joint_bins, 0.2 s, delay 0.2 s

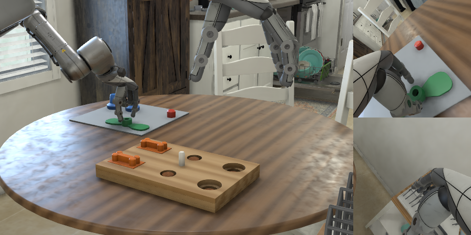R joints 84 93 -56 105 -102 91 -119, 562 -411 329, -1 0 -100, 87 -50 -1, 104, tips 9 -10 133, 25 112 135, 7 113 135, -11 113 131. L joints 79 78 -104 123 40 -69 117, 609 377 39, 0 0 -100, -81 -59 0, 24, tips 14 -23 134, 16 -80 135, 6 -47 80, -11 -43 72. Torso joints 601. Base. Camera 242 -993 470, 34 89 -30, 93 -36 -1

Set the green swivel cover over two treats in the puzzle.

128 128 128 128 128 128 128 255 128 128 128 128 128 128 128 128 128 128 128 128 127 128 128 127 127 128 128 42 128 127 128 128 130 128 128 128 128 128 128 128 128 128 128 128
